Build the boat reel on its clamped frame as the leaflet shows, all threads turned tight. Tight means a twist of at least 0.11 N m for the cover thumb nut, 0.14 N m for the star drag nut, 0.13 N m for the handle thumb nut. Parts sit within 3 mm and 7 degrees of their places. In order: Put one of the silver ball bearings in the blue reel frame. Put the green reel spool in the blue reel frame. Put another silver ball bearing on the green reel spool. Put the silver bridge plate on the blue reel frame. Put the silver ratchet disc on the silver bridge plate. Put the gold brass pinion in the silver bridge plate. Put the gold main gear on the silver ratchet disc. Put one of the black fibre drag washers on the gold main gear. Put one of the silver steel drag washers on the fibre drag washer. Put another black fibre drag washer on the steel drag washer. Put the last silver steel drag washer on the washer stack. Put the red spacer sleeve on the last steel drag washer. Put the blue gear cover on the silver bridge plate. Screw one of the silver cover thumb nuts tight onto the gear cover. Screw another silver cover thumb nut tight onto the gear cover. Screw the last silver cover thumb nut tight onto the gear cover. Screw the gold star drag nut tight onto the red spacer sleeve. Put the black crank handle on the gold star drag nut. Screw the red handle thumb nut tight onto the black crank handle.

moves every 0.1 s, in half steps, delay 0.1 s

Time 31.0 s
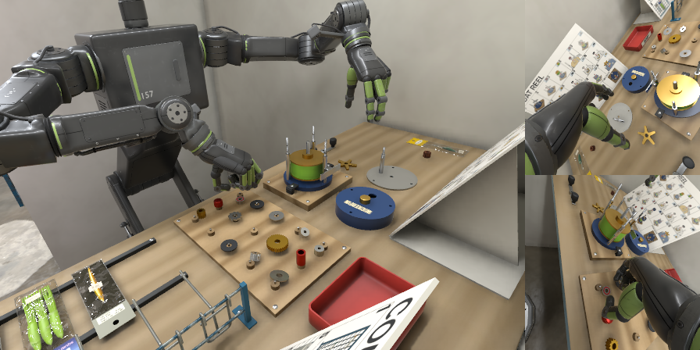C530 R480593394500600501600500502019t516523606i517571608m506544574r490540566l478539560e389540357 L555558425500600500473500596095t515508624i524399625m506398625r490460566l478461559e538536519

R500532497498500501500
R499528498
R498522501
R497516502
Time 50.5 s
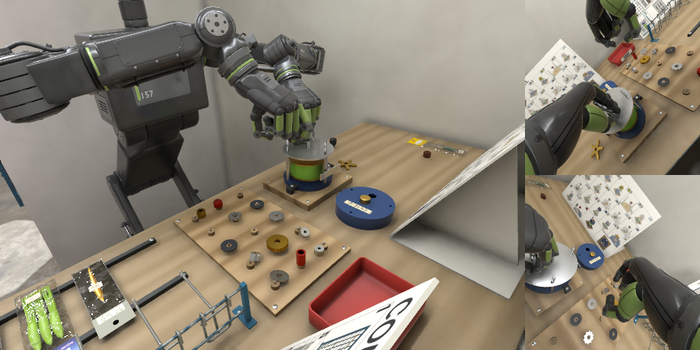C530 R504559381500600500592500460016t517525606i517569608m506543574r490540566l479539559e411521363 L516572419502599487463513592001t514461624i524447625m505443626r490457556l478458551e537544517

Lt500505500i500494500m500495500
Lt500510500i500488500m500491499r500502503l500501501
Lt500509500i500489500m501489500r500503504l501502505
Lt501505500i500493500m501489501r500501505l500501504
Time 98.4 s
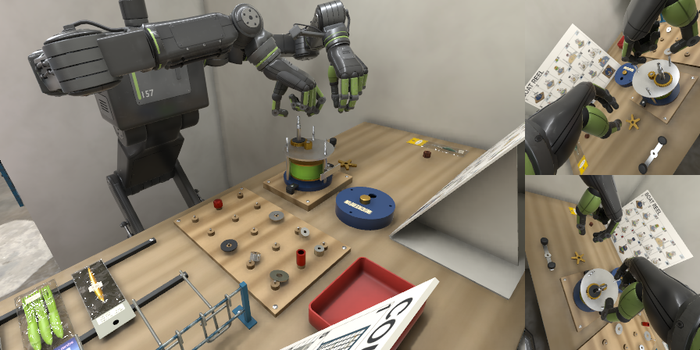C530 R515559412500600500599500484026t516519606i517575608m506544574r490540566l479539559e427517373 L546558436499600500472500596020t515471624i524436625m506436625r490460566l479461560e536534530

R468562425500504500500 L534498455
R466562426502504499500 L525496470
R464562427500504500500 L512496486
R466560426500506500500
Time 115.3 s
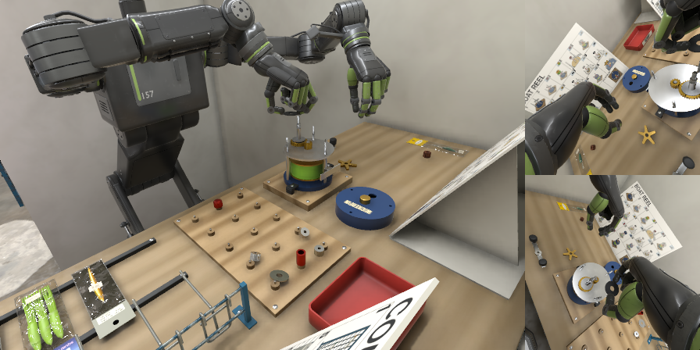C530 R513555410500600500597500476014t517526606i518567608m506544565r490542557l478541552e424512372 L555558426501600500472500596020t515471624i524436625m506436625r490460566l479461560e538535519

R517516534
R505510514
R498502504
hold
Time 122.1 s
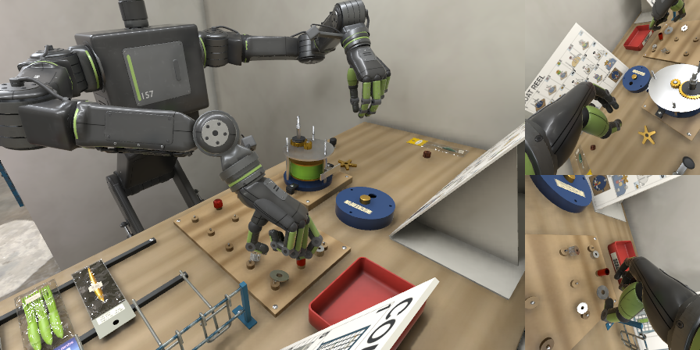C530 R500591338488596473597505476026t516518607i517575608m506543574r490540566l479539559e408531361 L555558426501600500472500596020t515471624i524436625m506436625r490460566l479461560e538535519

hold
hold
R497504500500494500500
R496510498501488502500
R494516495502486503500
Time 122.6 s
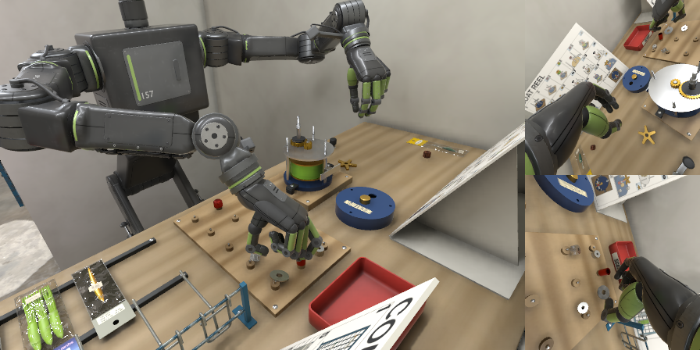C530 R500592338489596473598505479026t516518607i517575608m506543574r490540566l479539559e407532361 L555558426501600500472500596020t515471624i524436625m506436625r490460566l479461560e538535519

R499514498502486503500e512476503
R496510498500490503500e520442508 Le500506497
R494498495498496501500e516456505
Re507484503
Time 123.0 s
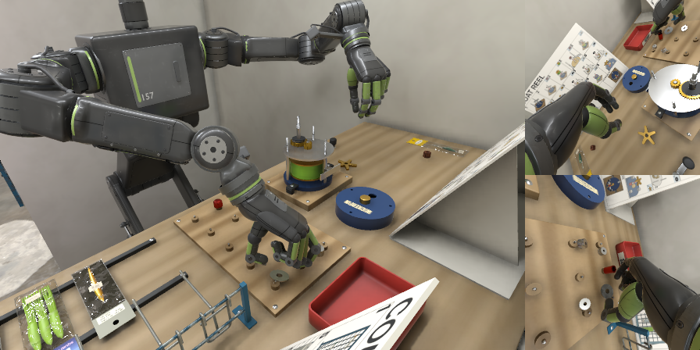C530 R500595337489596473599508487026t516518607i517575608m506543574r490540566l479539559e409527362 L555558426501600500472500596020t515471624i524436625m506436625r490460566l479461560e538536519

hold
R497500500
R498492501
R500476507
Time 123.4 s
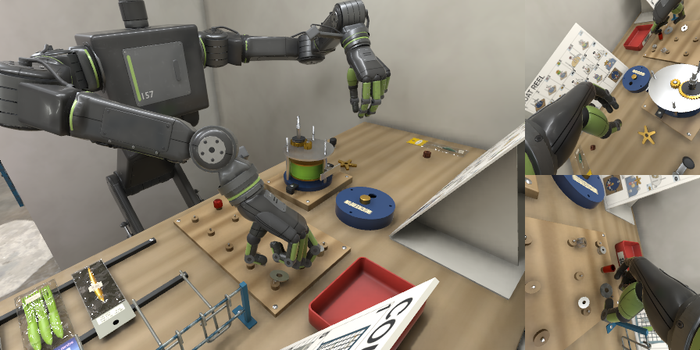C530 R500595337489596473599508487026t516518607i517575608m506543574r490540566l479539559e409524362 L555558426501600500472500596020t515471624i524436625m506436625r490460566l479461560e538535519

R501462512
R501458512
R500464510
R499480506
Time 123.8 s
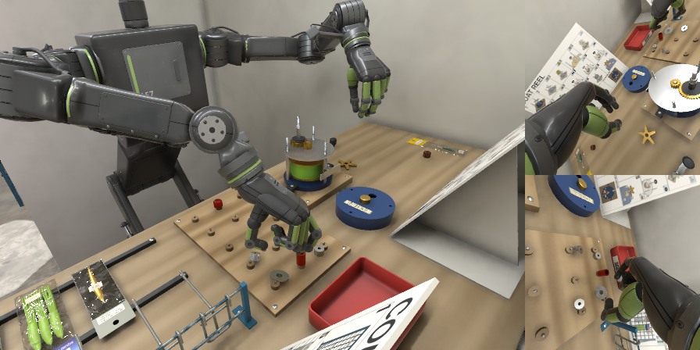C530 R501588339489596473599508487026t516518607i517575608m506543574r490540566l479539559e409521362 L555558426501600500472500596020t515471624i524436625m506436625r490460566l479461560e538535519

hold
R498498501
hold
hold
hold
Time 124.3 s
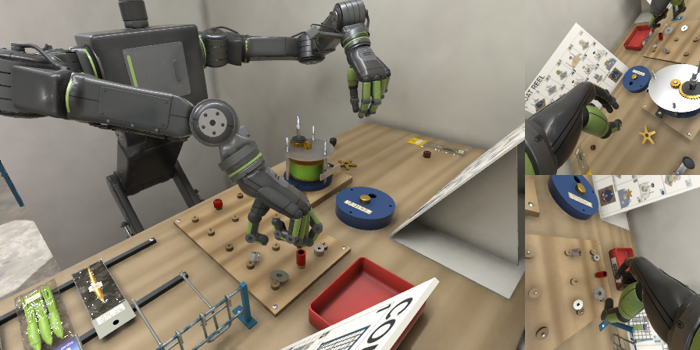C530 R501586339489596473599508487026t516518607i517575608m506543574r490540566l479539559e409520362 L555558426501600500472500596020t515471624i524436625m506436625r490460566l479461560e538535519

R497498500499506498500
R497498500499510496500
R496498501499510496500
R496498501499510498500
R497498500499506498500
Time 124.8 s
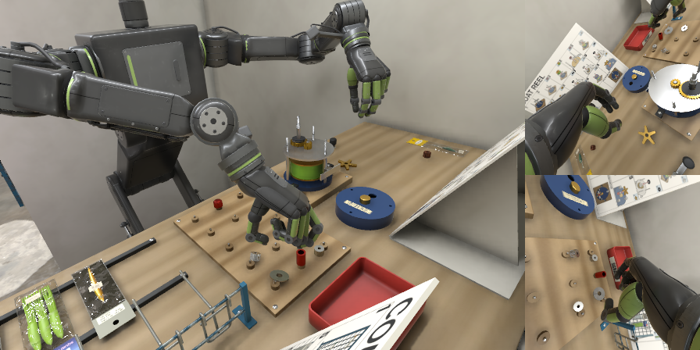C530 R501586339489596473598506482026t516518607i517575608m506543574r490540566l479539559e409519362 L555558426501600500472500596020t515471624i524436625m506436625r490460566l479461560e538535519

hold
hold
hold
hold
R494518495501498502500
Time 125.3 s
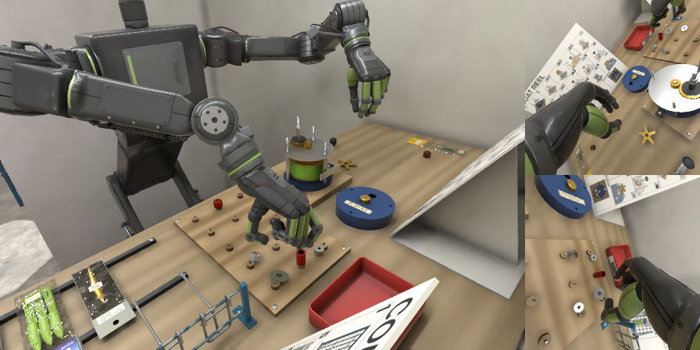C530 R501586339489596473598505479026t516518607i517575608m506543574r490540566l479539559e409519362 L555558426501600500472500596020t515471624i524436625m506436625r490460566l479461560e538535519

R492540489501494502500
R492552486501492502500
R492552486501494502500
R493540490
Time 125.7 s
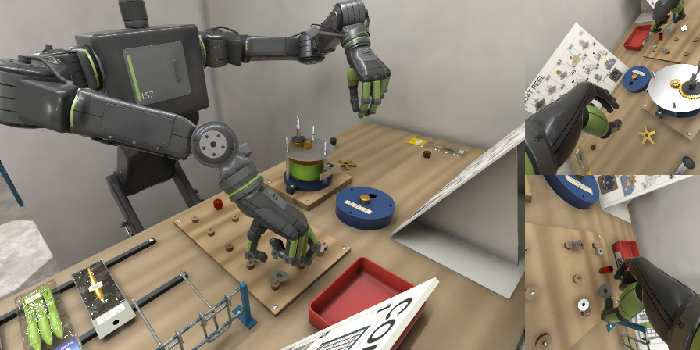C530 R500595337489596473598507483026t516518607i517575608m506543574r490540566l479539559e409523362 L555558426501600500472500596020t515471624i524436625m506436625r490460566l479461560e538535519

R493526493
R495510496
R496502498500500500500
Ri499500500
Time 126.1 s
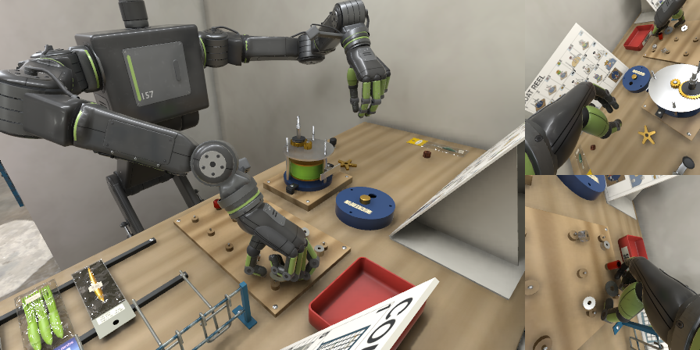C530 R499600335489596473598507484026t516518607i517575608m506543574r490540566l479539559e410527362 L555558426501600500472500596020t515471624i524436625m506436625r490460566l479461560e538535519

hold
Rt500505499i500495500
Rt500505500
hold
Ri500496501
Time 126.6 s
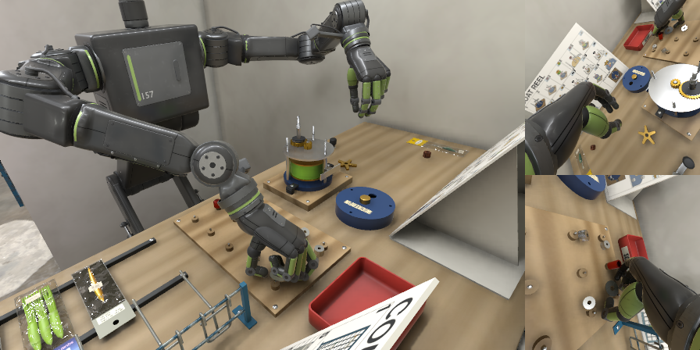C530 R499600335489596474598507484021t516522606i517572607m506543574r490540566l479539559e410527362 L555558426501600500472500596020t515471624i524436625m506436625r490460566l479461560e538535519

Ri500496501
Rt501503500i501496501
Ri501495500
Ri500499500
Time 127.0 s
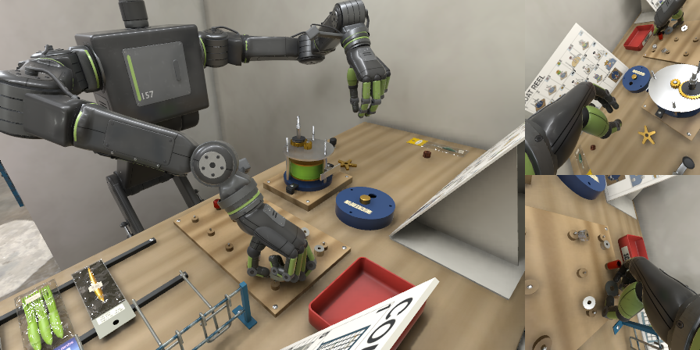C530 R499600335489596474598507484017t517524607i517568608m506543574r490540566l479539559e410527362 L555558426501600500472500596020t515471624i524436625m506436625r490460566l479461560e538535519

Rt500501499i500498499m500500499
Rt500503498i500497498m500500497r500500497l500500498
R498498501l501500497
R498490501t500503499i501496499m500500497r500500497
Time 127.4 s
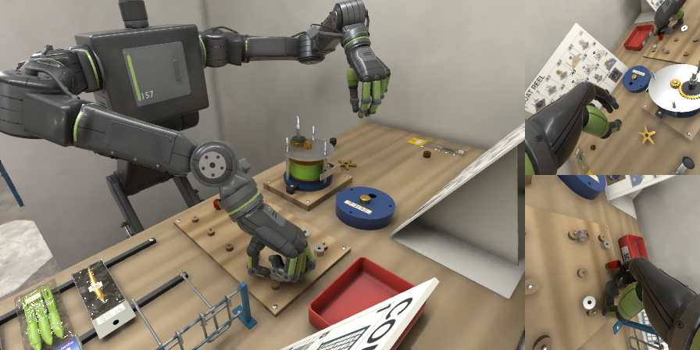C530 R499600335489596474598507484015t517525606i517567607m506543573r490540565l479539559e410527362 L555558426501600500472500596020t515471624i524436625m506436625r490460566l479461560e538535519

R498482501m500500497r500500497l501501497
R497480500t500501500i500497500m500500497
R497478500m500500497r500501498l500501498
R497478500m500501498
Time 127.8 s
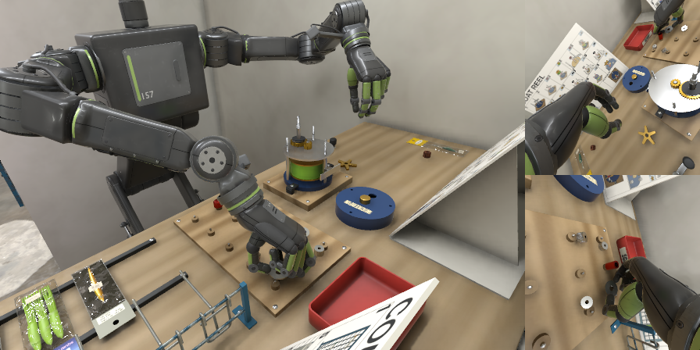C530 R499598335488596474598507484014t517526606i518566608m506543569r490540561l479540555e410526362 L555558426501600500472500596020t515471624i524436625m506436625r490460566l479461560e538535519

R498480501
R497486502r500501500
hold
hold
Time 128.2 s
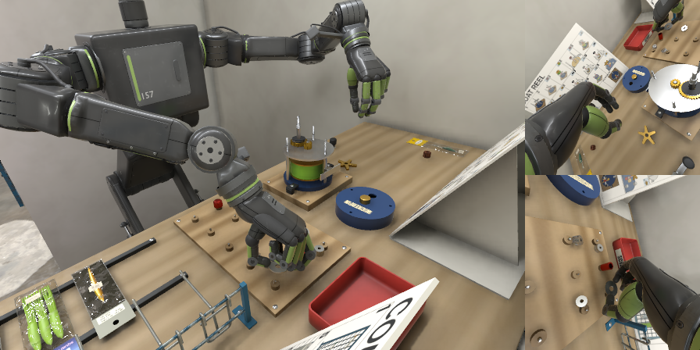C530 R499594335488596473598507484014t517526607i517566608m506544567r490541560l479540554e409524362 L555558426501600500472500596020t515471624i524436625m506436625r490460566l479461560e538535519

hold
R499476506502500499500
R502452513503500498500
R502426520503502498500
R502412526506502498500
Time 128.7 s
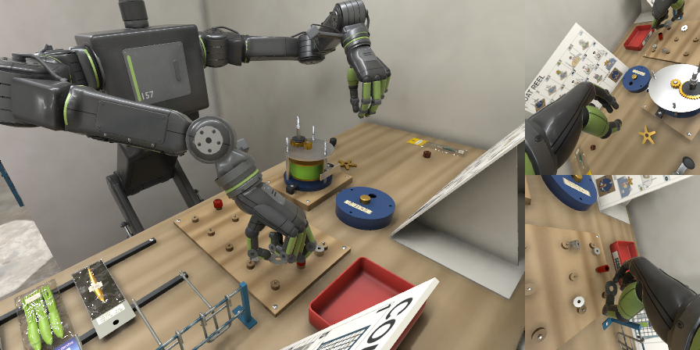C530 R500589337489596475598507484014t517526607i517566608m506544567r490541560l479540554e408522361 L555558426501600500472500596020t515471624i524436625m506436625r490460566l479461560e538535519

R503402528508502497500
R504402529508502497500e499452508
R507406540508504497500
R510414555508504497500
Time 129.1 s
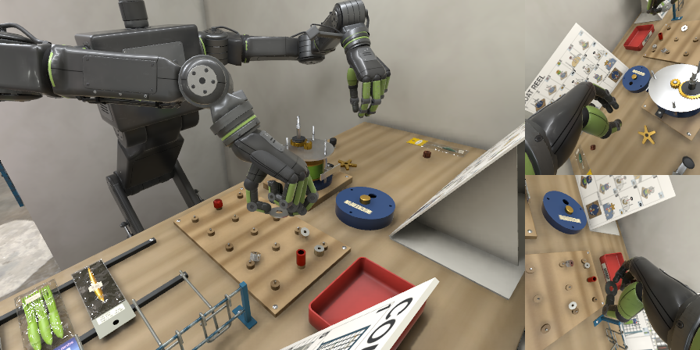C530 R501570343491597479598505483014t517526607i517566608m506544567r490541560l479540554e406512362 L555558426501600500472500596020t515471624i524436625m506436625r490460566l479461560e538535519

R511430569509502499500
R514444581509502496500
R517464591509502496500
R518478596508502497500
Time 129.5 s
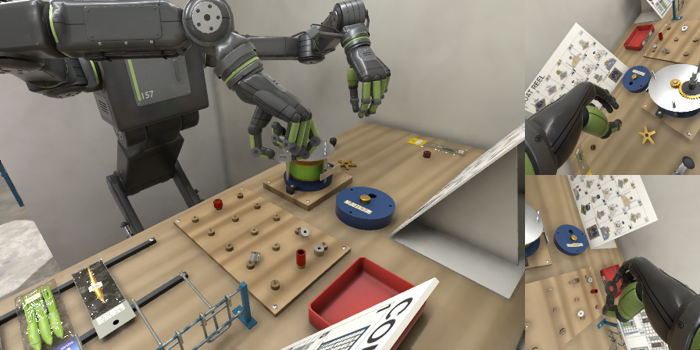C530 R504554357493599485598504481014t517526607i517566608m506544567r490541560l479540554e408503365 L555558426501600500472500596020t515471624i524436625m506436625r490460566l479461560e538535519

R518490600508502497500
R518496600508502497500
R519500598508502497500e536480529
R518500600508502497500e538480532
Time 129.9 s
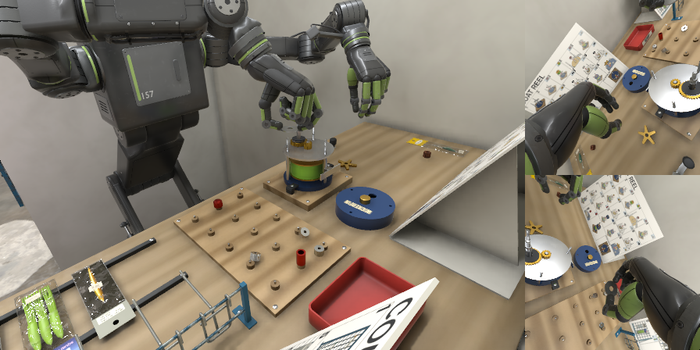C530 R509552379495599491598503479014t517526607i517566608m506544567r490541560l479540554e413499370 L555558426501600500472500596020t515471624i524436625m506436625r490460566l479461560e538535519

R518502600508504497500
R517506599508504497500
R517514591506502495500
R515522585506500495500
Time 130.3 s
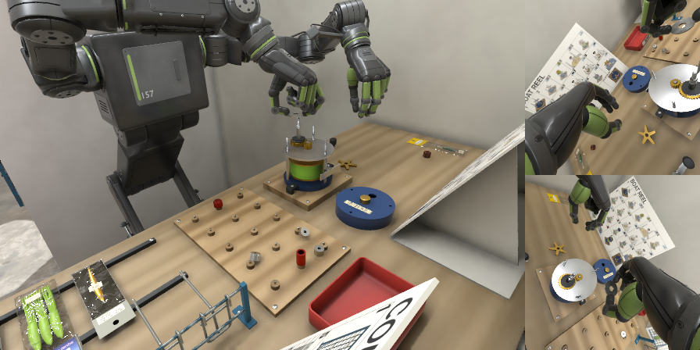C530 R514553401497600496597502477014t517526607i517566608m506544567r490541560l479540554e422496377 L555558426501600500472500596020t515471624i524436625m506436625r490460566l479461560e538535519

R510522565
R505518544503500498500
R501510522
hold
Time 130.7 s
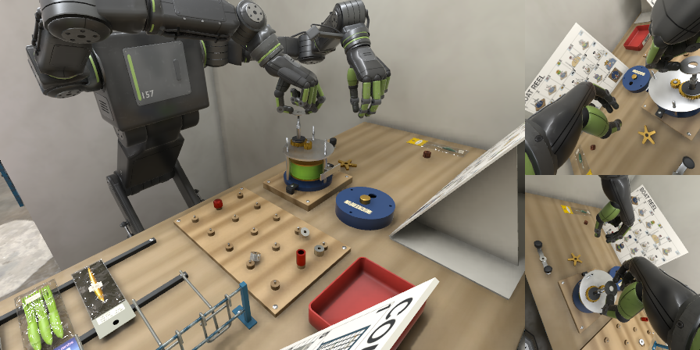C530 R517557415500600500597500477014t517526607i517566608m506544567r490541560l479540554e428497382 L555558426501600500472500596020t515471624i524436625m506436625r490460566l479461560e538535519

hold
hold
hold
R497514500
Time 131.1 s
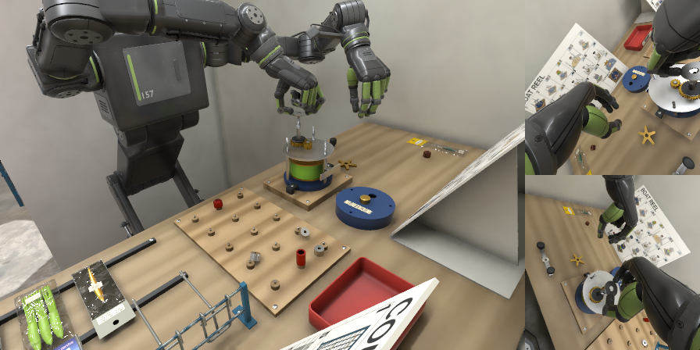C530 R517558416500600500597500477014t517526607i517566608m506544567r490541560l479540554e429497382 L555558426501600500472500596020t515471624i524436625m506436625r490460566l479461560e538535519

R496530501
R494532502
R496524501
R496514501
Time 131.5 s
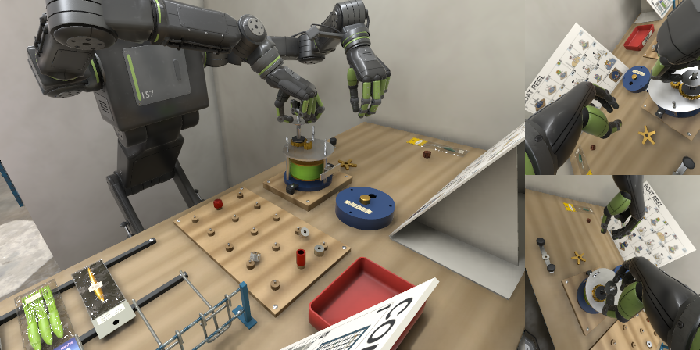C530 R517564416500600500597500477014t517526607i517566608m506544567r490541560l479540554e429499382 L555558426501600500472500596020t515471624i524436625m506436625r490460566l479461560e538535519

hold
hold
hold
R497516500
R497534500
